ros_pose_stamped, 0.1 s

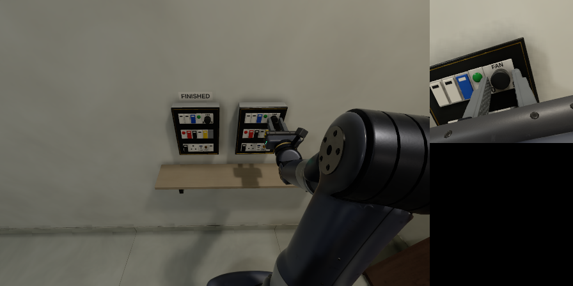R 574 -90 1108, 98 0 18, 0 -100 0, 33. Base. Camera 26 152 1459, 77 -1 -64, -2 -100 0
pose: {position: {x: 0.5745, y: -0.0898, z: 1.1083}, orientation: {x: 0.641, y: -0.001, z: 0.767, w: 0.001}}
gripper: {position: 0.0331}
base: {forward: 0.0000, left: 0.0000, turn_left: 0.000}

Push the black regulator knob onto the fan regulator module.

pose: {position: {x: 0.5739, y: -0.0897, z: 1.1087}, orientation: {x: 0.642, y: 0.000, z: 0.767, w: 0.001}}
gripper: {position: 0.0407}
